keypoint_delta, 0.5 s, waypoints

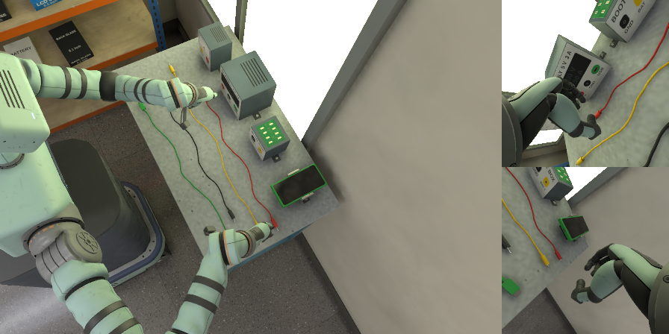R 116 1042 144, 18 97 -16, 78 -3 63, 12, tips 14 22 90, 15 55 91, 5 37 62. L -59 1081 571, -15 96 22, -87 -3 -49, 17, tips 14 -18 90, 14 -58 92, 5 -36 62. Base. Camera 1971, 8 94 32, 100 -9 0

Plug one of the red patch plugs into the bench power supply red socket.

R551605560551480472538481472t500501500i500501500m500500501 L508565543494484549486480544t500497500i500501500m500499500 B500500500
